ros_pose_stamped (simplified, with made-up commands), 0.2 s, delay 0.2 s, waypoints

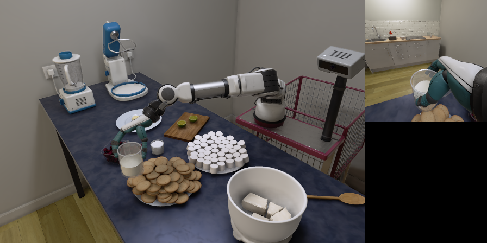R 1145 -105 204, 45 37 -81, 76 -64 12, 72, tips 16 4 125, 21 91 125, 4 90 125, -12 87 122. Camera 1478 556 739, -56 -65 -51, -74 67 -5
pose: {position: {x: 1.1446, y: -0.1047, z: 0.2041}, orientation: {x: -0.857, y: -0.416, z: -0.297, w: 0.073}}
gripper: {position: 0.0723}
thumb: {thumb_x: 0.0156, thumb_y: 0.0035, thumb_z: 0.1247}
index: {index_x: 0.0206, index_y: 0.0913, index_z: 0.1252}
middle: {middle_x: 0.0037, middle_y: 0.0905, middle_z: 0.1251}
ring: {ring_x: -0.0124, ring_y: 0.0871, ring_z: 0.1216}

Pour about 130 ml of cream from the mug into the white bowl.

pose: {position: {x: 1.0979, y: -0.0075, z: 0.2341}, orientation: {x: -0.870, y: -0.394, z: -0.291, w: 0.058}}
gripper: {position: 0.0582}
thumb: {thumb_x: 0.0176, thumb_y: 0.0375, thumb_z: 0.1196}
index: {index_x: 0.0200, index_y: 0.0732, index_z: 0.1255}
middle: {middle_x: 0.0041, middle_y: 0.0812, middle_z: 0.1243}
